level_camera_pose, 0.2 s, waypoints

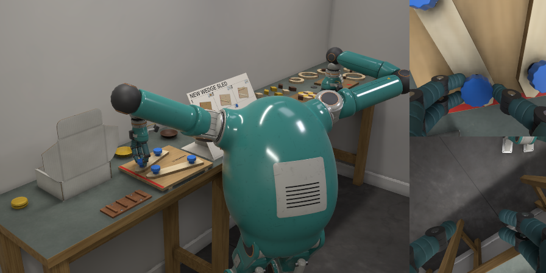R 544 696 1913, 0 100 0, -96 0 -28, 49, tips 0 -34 146, 12 32 147, -12 32 147. L -248 803 1619, 1 100 0, 54 -1 -84, 29, tips 0 24 145, 12 -22 147, -12 -23 146. Base. Camera 865, 0 40 92, 100 0 0
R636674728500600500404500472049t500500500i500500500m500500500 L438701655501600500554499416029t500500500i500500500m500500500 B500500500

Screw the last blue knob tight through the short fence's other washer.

L438701655501600499521499402014t500496499i500504499m500503499
